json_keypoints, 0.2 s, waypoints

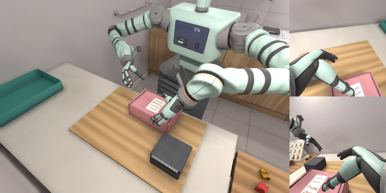R 429 -47 179, -1 87 -49, 97 13 21, 81, tips 12 -7 104, 18 86 105, 3 87 106. L 515 150 209, -27 -73 -63, -81 -18 55, 81, tips 13 11 103, 18 -90 104, 3 -90 105. Base. Camera 828 366 600, -55 -50 -67, -68 73 2
{"right": {"points": [430.7, -151.5, 237.9, 380.6, -53.3, 168.8, 478.1, -40.2, 189.9], "thumb": [12.5, -7.0, 104.3], "index": [18.1, 86.1, 105.3], "middle": [3.1, 86.5, 105.6]}, "left": {"points": [546.8, 237.7, 284.5, 473.9, 141.0, 237.1, 555.7, 158.8, 181.4], "thumb": [12.8, 10.5, 103.2], "index": [18.2, -89.6, 104.1], "middle": [3.3, -89.9, 105.2]}, "base": [0.0, 0.0, 0.000]}

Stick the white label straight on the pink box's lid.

{"right": {"points": [430.9, -162.1, 241.2, 380.5, -64.0, 172.2, 478.0, -50.7, 193.2], "thumb": [12.5, -10.5, 103.8], "index": [18.0, 88.9, 103.8], "middle": [3.1, 90.1, 105.4]}, "left": {"points": [547.0, 238.0, 284.3, 474.0, 141.2, 236.9, 555.9, 159.1, 181.3], "thumb": [13.3, 10.6, 102.8], "index": [18.1, -89.3, 103.9], "middle": [3.4, -89.9, 104.8]}, "base": [0.1, 0.1, 0.000]}
